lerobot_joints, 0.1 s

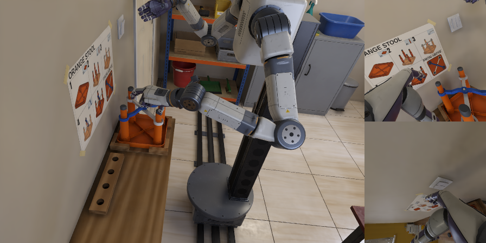R joints 26 32 -12 124 -105 56 -82, 505 -66 544, -3 99 14, 90 8 -43, 96, tips 15 -12 123, 21 106 124, 4 106 125, -13 107 122, -28 104 102. L joints -21 39 13 125 58 -40 -1, 465 290 284, 38 -34 -86, -88 16 -45, 96, tips 15 12 123, 24 -105 124, 6 -107 125, -10 -40 66, -22 -39 60. Torso joints 887. Base. Camera 347 1073 839, -2 -78 -62, -99 -5 10
{"right_j1.pos": 25.8, "right_j2.pos": 31.6, "right_j3.pos": -11.8, "right_j4.pos": 124.1, "right_j5.pos": -105.0, "right_j6.pos": 56.2, "right_j7.pos": -81.6, "right_grip.pos": 100, "right_thumb_x.pos": 14.9, "right_thumb_y.pos": -12.0, "right_thumb_z.pos": 123.1, "right_index_x.pos": 21.1, "right_index_y.pos": 105.6, "right_index_z.pos": 124.2, "right_middle_x.pos": 3.9, "right_middle_y.pos": 106.3, "right_middle_z.pos": 125.3, "right_ring_x.pos": -12.6, "right_ring_y.pos": 106.7, "right_ring_z.pos": 121.6, "right_little_x.pos": -28.1, "right_little_y.pos": 104.4, "right_little_z.pos": 102.2, "left_j1.pos": -21.0, "left_j2.pos": 39.3, "left_j3.pos": 13.4, "left_j4.pos": 125.2, "left_j5.pos": 57.9, "left_j6.pos": -39.9, "left_j7.pos": -1.3, "left_grip.pos": 100, "left_thumb_x.pos": 15.4, "left_thumb_y.pos": 12.3, "left_thumb_z.pos": 122.8, "left_index_x.pos": 23.6, "left_index_y.pos": -105.4, "left_index_z.pos": 124.4, "left_middle_x.pos": 6.3, "left_middle_y.pos": -106.5, "left_middle_z.pos": 125.1, "left_ring_x.pos": -10.0, "left_ring_y.pos": -40.1, "left_ring_z.pos": 66.1, "left_little_x.pos": -21.5, "left_little_y.pos": -38.7, "left_little_z.pos": 59.8, "t1.pos": 887.2, "forward.pos": 0.0, "left.pos": 0.0, "turn_left.pos": 0.0}

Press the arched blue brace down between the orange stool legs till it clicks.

{"right_j1.pos": 25.8, "right_j2.pos": 31.6, "right_j3.pos": -11.8, "right_j4.pos": 124.2, "right_j5.pos": -105.0, "right_j6.pos": 56.2, "right_j7.pos": -81.5, "right_grip.pos": 100, "right_thumb_x.pos": 14.9, "right_thumb_y.pos": -12.0, "right_thumb_z.pos": 123.1, "right_index_x.pos": 21.1, "right_index_y.pos": 105.6, "right_index_z.pos": 124.3, "right_middle_x.pos": 3.9, "right_middle_y.pos": 106.3, "right_middle_z.pos": 125.3, "right_ring_x.pos": -12.6, "right_ring_y.pos": 106.7, "right_ring_z.pos": 121.6, "right_little_x.pos": -28.1, "right_little_y.pos": 104.3, "right_little_z.pos": 102.2, "left_j1.pos": -28.8, "left_j2.pos": 35.7, "left_j3.pos": 19.7, "left_j4.pos": 125.0, "left_j5.pos": 63.3, "left_j6.pos": -31.2, "left_j7.pos": -4.8, "left_grip.pos": 100, "left_thumb_x.pos": 15.4, "left_thumb_y.pos": 12.4, "left_thumb_z.pos": 122.8, "left_index_x.pos": 24.4, "left_index_y.pos": -105.9, "left_index_z.pos": 124.7, "left_middle_x.pos": 6.4, "left_middle_y.pos": -106.6, "left_middle_z.pos": 125.1, "left_ring_x.pos": -10.1, "left_ring_y.pos": -41.0, "left_ring_z.pos": 66.2, "left_little_x.pos": -21.3, "left_little_y.pos": -38.7, "left_little_z.pos": 59.8, "t1.pos": 887.2, "forward.pos": 0.0, "left.pos": 0.0, "turn_left.pos": 0.0}
